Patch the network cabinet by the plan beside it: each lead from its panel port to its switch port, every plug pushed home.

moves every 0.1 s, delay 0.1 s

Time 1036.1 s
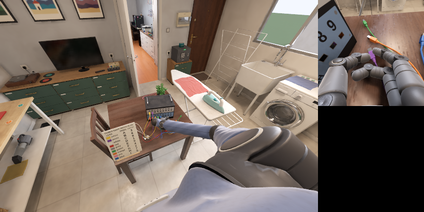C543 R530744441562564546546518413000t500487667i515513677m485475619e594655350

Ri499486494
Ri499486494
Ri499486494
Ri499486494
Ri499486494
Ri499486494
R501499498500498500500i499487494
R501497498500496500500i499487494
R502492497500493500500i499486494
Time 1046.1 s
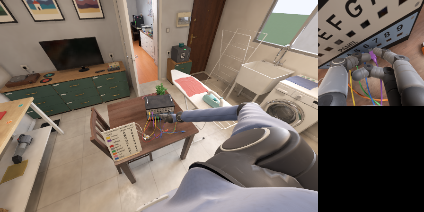C543 R508730448479571567588544481000t500488666i515514677m485475619e626616362

R500500501500500499500
hold
R501500502500500500500
R500500502
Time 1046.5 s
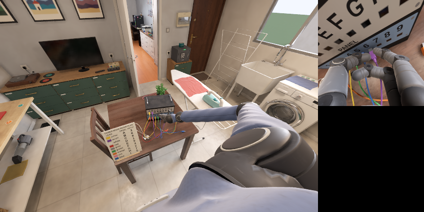C543 R508730448480571567588543481000t500488666i515514677m485475619e626617362

R500500502501500499500
hold
hold
hold
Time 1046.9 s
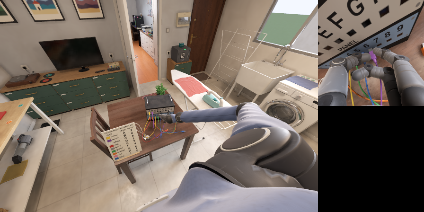C543 R508730448480571568589542482000t500488666i515514676m485475619e625617362

R500499501500501498500
R500498500501501495500
R500498500501500494500
R499498500501500494500
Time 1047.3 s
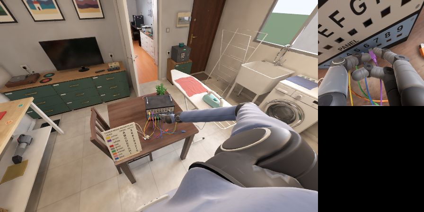C543 R508730448484571568591538482000t500488667i515514677m485475619e624618363

R499497500501500495500
R500497500501500496500
R500498500500500500500
R500498500499501503500
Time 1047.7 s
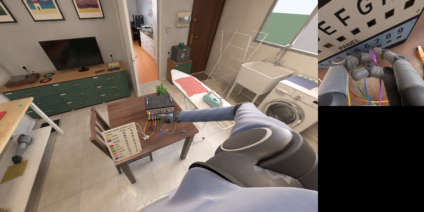C543 R508730448487571569592534482000t500488667i515514677m485475619e623618363

hold
R500498500501500500500
hold
hold
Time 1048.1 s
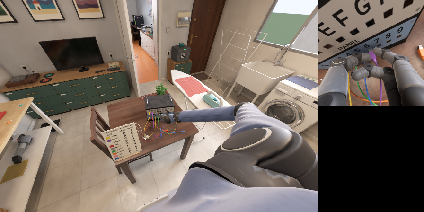C543 R508730448486571569592535482000t500488667i515514677m485475619e623618363

R499498501501500497500
R499498501501500496500
R500498501500500501500
R500498501499500505500
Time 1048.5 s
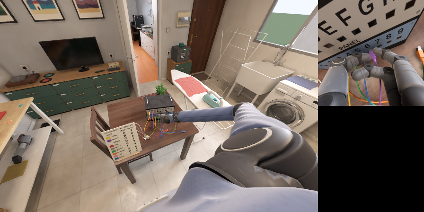C543 R508730448487571569592534482000t500488666i515514677m485475619e622618363

R501498501500500501500
R500498501501500496500
R499498502500500499500
R500498502499500505500
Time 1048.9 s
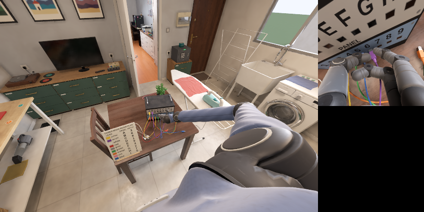C543 R508730448487572569592534482000t500489666i515514677m485475619e622618363

R501498501500500503500
R500498501501500498500
hold
hold
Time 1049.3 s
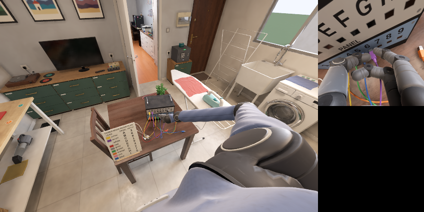C543 R508730448486572569592535482000t500489666i515514677m485475619e623618363

hold
R500498502501501497500
R500498502501501496500
R500498502500500501500
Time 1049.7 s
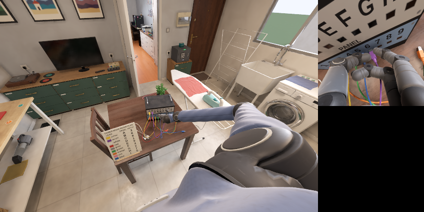C543 R508729449489572569593532482000t500489666i515515677m485475619e621619364

R500498502499500506500
R501498502500500501500
R500498503502500496500
R499498503501500499500
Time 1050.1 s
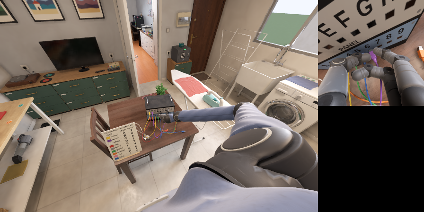C543 R508729449488571569593533482000t500489666i515515677m485475619e622618364

R500498503499501505500
R501499502500500503500
R499498502501500498500t500502499i500490496
Rt500501499i500490496
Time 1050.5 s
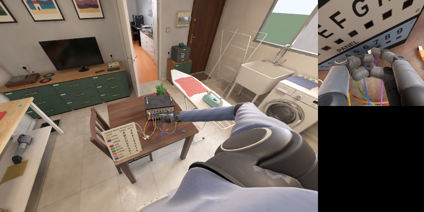C543 R508730449487572569592534481000t500496662i515509675m485475619e622618363

hold
hold
Rt500501500
hold
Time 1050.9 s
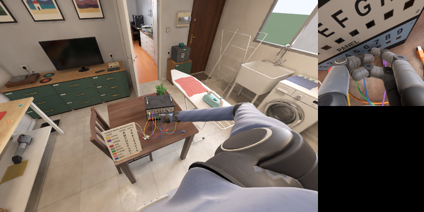C543 R508730449488572569592534481000t500496662i515509675m485475619e622619363

hold
R499495499
R501492496
R508487492
R515483489
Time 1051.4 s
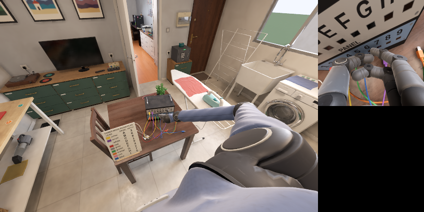C543 R509728448488572569592534481000t500496663i515506674m485475619e624616363

R519479488
R517480488
R510488492
R503496496
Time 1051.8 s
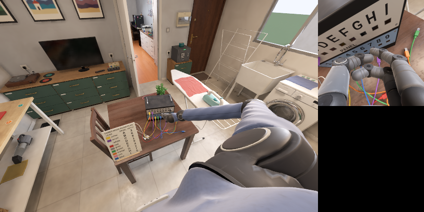C543 R516721444488571569592534481000t500496663i515506674m485475619e631609361

hold
hold
R500498499t500501505i500513504
Rt500483506
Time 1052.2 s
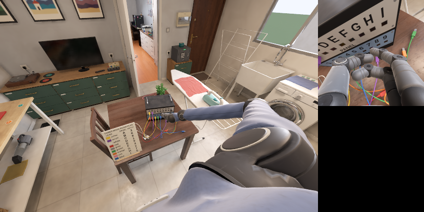C543 R516721443488571569592534481000t500496663i515506674m485475619e631609361

Rt500484505
Rt500486503
Rt500493501
Rt500497500
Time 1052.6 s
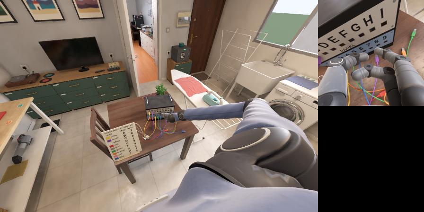C543 R516721443488571569592534481000t500480669i515518678m485475619e631609361

hold
hold
hold
Rt500482503
Rt500471507
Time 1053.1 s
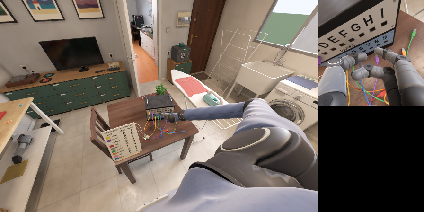C543 R516721443488571569592534481000t500475669i515518678m485475619e631609361

Rt500471506
Rt500474502
Rt500484500
Rt500491499
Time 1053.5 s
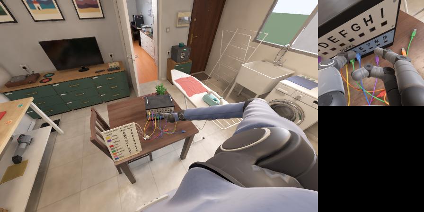C543 R516721443488571569592534481033t500441675i515518678m485475619e631609361

Rt500498499
hold
Rt500501499
Rt500501499
Rt500501499
hold
R500499499501499499500t500501500
R504504497504496495500
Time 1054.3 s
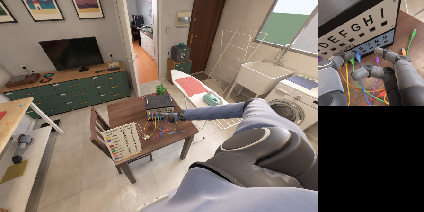C543 R517721443488571569592533482034t500440673i515518678m485475619e631609361

R508508496507493491500
R510511495508492488500
R511510496508492488500
R509509496508492490500
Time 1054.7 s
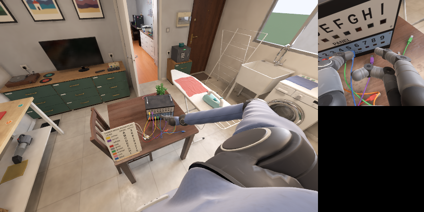C543 R521725442490566574598520495033t500441673i515518678m485475619e630610361

R507507496507493492500
R506507496506495492500e491496510
R504506496505496493500e486488519
R502504498504496495500e483484523
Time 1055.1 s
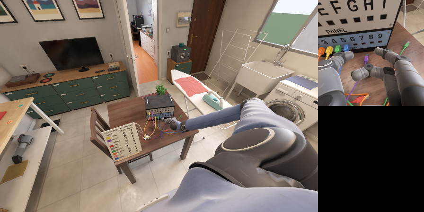C543 R523729441491561579599509505033t500441673i515518678m485475619e627608365

R503503497503497496500e484484521
R504502497503498496500e482484521
R503503497503498496500e480486521
R503503498503497496500e480487520
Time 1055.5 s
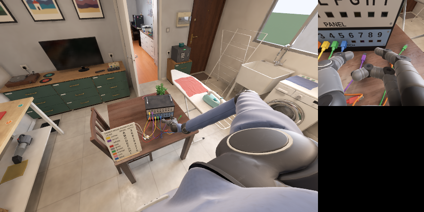C543 R525731441491558581600503509033t500441673i515518678m485475619e619602374

R503507499502498497500
R502512499
R500516498
R499516498
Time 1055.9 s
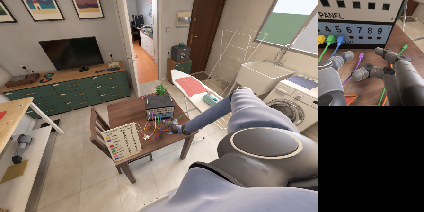C543 R526736441490556582599500511033t500441673i515518678m485475619e615602377

R499514498
R499511499e492507502
R499509499e493505502
R500508499
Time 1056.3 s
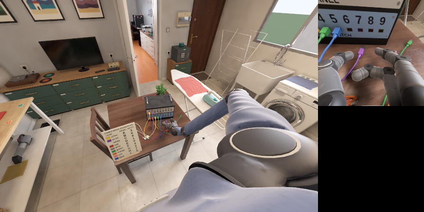C543 R526742441490556582599500511033t500441673i515518678m485475619e611605378

R504504497500503500500
R507500496500505500500
R509499495500506500500t500502498
R509499496500507500500t500500498e497500502
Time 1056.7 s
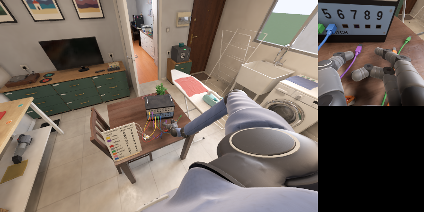C543 R529743440495556582600501506033t500441673i515518678m485475619e611607377

R509499496500507499500t500498497e495498504
R508498496500507499500t500499497e496498503
R509498495500508500500t500501500
R510498495500509500500t500502502
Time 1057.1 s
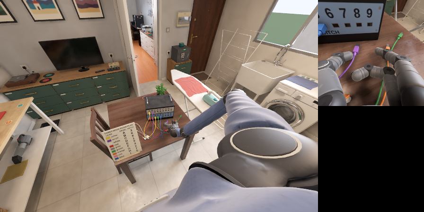C543 R533743439504557582600501495034t500440670i515518678m485475619e610606378

R510498494500509499500t500501503
R509498494500509499500t500499502e500505498
R509499494500510500500e500505498
R508498494500510500500t500502500e503507495
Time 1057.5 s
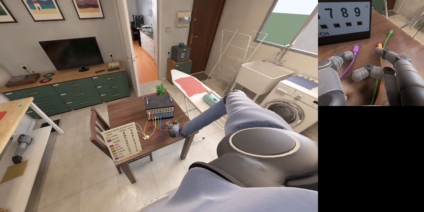C543 R537743437515557581598501482035t500439673i515518678m485475619e610607378

R503492493500510500500t500506499
R496486492500510501500t500505499
R489486496500512504500t500501500
R487490500500513505500t500498501e508530478
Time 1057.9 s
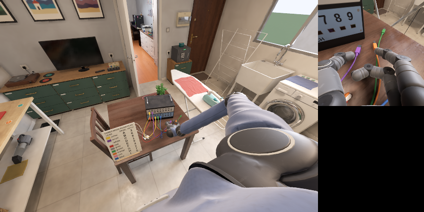C543 R536739435525557578594503467030t500444672i515519678m485475619e613612374

R486492502500514506500t500497501e505534476
R485492503500514506500t500497501e501537475
R486492504500514506500e498541473
R486492504500514506500e494542472
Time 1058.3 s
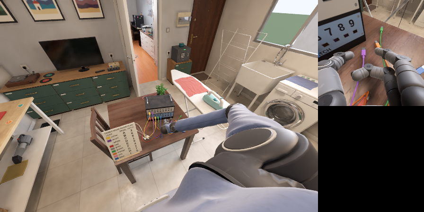C543 R531737436536561571585511448033t500440673i515519678m485475619e614628363

R486492504500514506500e489540474
R486492504501513506500
R491494503501509504500
hold
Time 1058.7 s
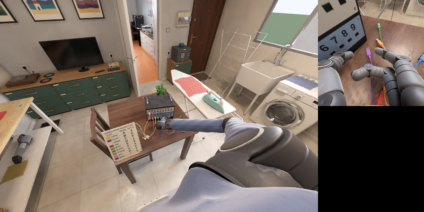C543 R526735438543564563573517434034t500440673i515519678m485475619e610642354

hold
hold
hold
hold
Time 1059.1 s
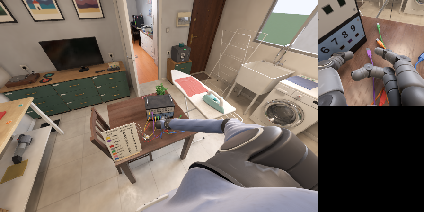C543 R526735438543564564573517434034t500440673i515519678m485475619e610642354

R498497499
hold
hold
hold
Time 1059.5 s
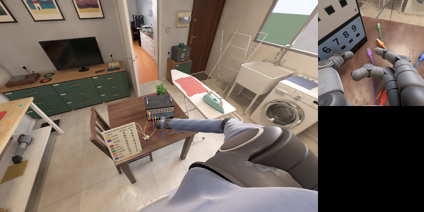C543 R526735438543564564573517434034t500440673i515519678m485475619e610642354

Rt500513500
Rt500524500
Rt500524500
Rt500522498
Rt500514497
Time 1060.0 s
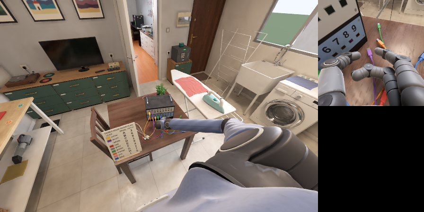C543 R526735438543564564573517434008t500466673i515519678m485475619e610642354

Rt500510497
Rt500507497
Rt500505497
Rt500503498
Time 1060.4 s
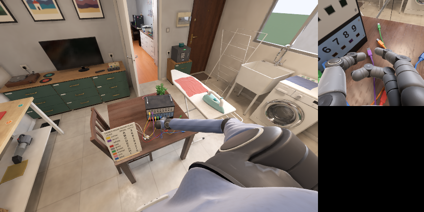C543 R526735438543564564573517434000t500477669i515519678m485475619e610642354

hold
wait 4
R500499498
hold
hold
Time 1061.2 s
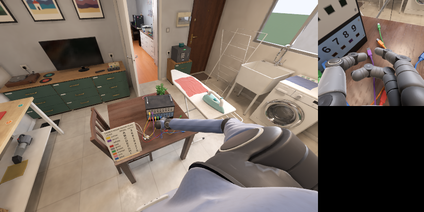C543 R526735438543564564573517434000t500478668i515519678m485475619e610642354

hold
Rt500494501i500486496
hold
hold
hold
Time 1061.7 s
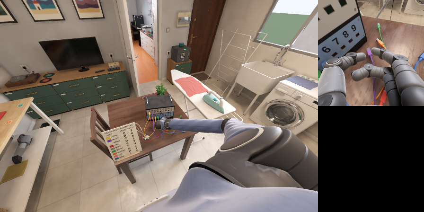C543 R526735438543564564573517434000t500473669i515506674m485475619e610642354

hold
Ri500499500
Ri500499500
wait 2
R498501499498505504500
R498504498495509508500
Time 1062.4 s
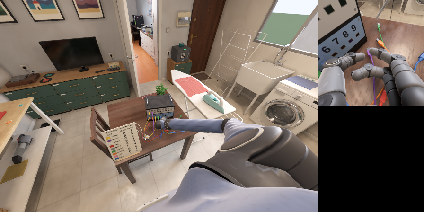C543 R525735438543566562571518432000t500472669i515504674m485475619e609644352

R500507496494511509500
R500507497495511509500
R499507497495511509500
R500507497495511508500
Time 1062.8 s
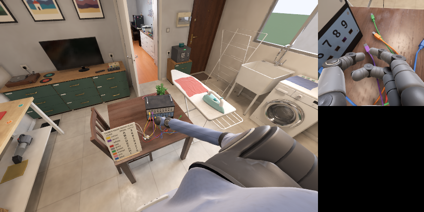C543 R525739437542577548556520420000t500472669i515504674m485475619e603662334

R500507498497507505500
R500506500
R501505500
R500504500
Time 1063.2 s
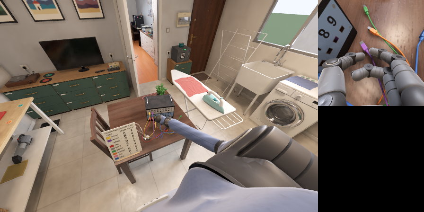C543 R525743437541580543550520416000t500472669i515504674m485475619e599667329

R500503499
R500501499
hold
hold
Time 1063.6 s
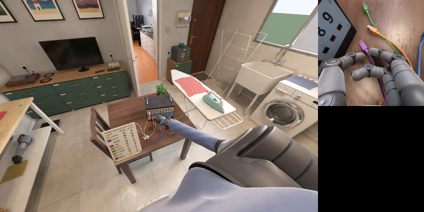C543 R525744437541580543550520416000t500472669i515504674m485475619e599667330

hold
R501500502
R502501504
R502501505
R502501505t500501499
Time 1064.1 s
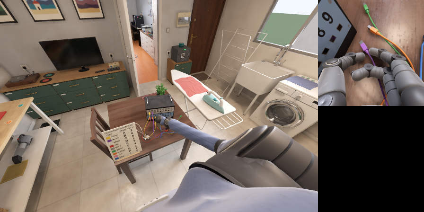C543 R526744438541580543550520416000t500473669i515504674m485475619e599667331

R502501504t500501497
R501502501t500500497
Rt500499497
R500500499t500500497
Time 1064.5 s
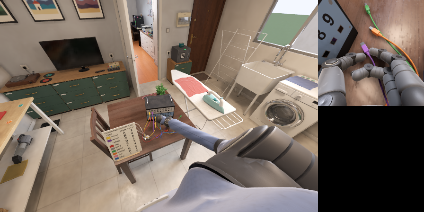C543 R526745440541580544550520416000t500474665i515504673m485475619e598666331

Rt500501498
Rt500500502i500502502
Rt500499504i500503502
R500500499t500499504i500504503
R500501499t500500503i500505503
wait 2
